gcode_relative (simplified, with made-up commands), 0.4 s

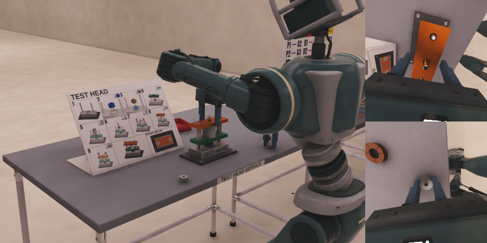R 341 -230 17, 0 0 -100, -100 0 0, 28. L 456 6 140, 0 0 -100, -100 0 0, 70. Base. Camera -645 1149 628, 71 -64 -30, -67 -74 0

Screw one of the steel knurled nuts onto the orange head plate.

T1 G91 G1 X0.1 Y-0.1 Z13.2 A0.0 B0.0 C0.0 S0.3
T2 G91 G1 X-0.1 Y-0.1 Z15.9
